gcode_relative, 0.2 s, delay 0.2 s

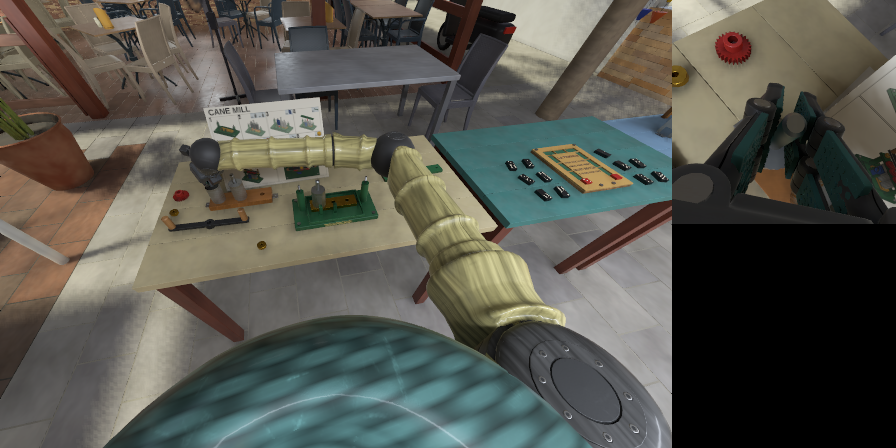R 858 224 121, 61 34 -72, 49 -87 0, 13. Base. Head -17 51. Camera 123 -23 643, 60 -18 -78, -29 -96 0

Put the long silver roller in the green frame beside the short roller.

G91 G1 X0.1 Y-0.1 Z18.7 A0.0 B0.0 C0.0 S0.3
